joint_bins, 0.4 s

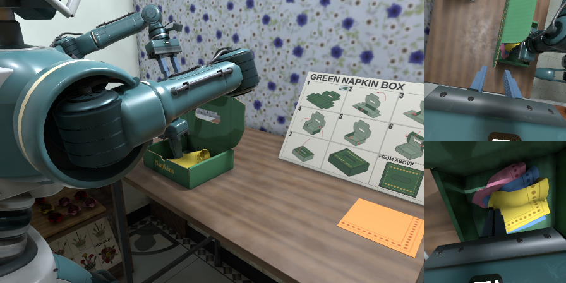R joints 98 3 -107 94 85 -74 93, 428 60 36, 21 -2 -98, -2 -100 1, 2. L joints 101 42 -78 77 115 -94 -51, 525 181 252, 0 -44 -90, -100 2 -1, 37. Torso joints 330. Base. Camera -129 -625 421, 67 64 -37, 69 -73 -1

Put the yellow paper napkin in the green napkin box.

128 128 128 128 128 128 128 69 128 128 128 128 128 128 128 85 128 128 128 128
